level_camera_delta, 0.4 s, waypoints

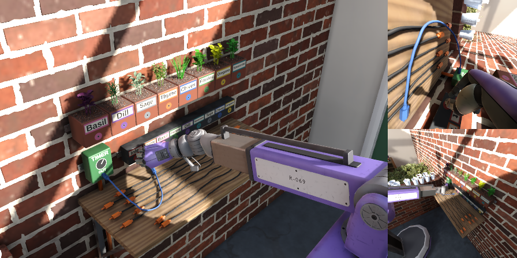R -175 786 1062, -58 49 65, -74 0 -67, 0, tips 16 41 123, 16 61 122, 6 37 87, -9 31 78, -18 32 70. Base. Camera 878, 0 53 85, 100 0 0

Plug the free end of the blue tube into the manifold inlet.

R515505515497517495507t499488499i499505500m500499500r500500499l500501500 B500500500
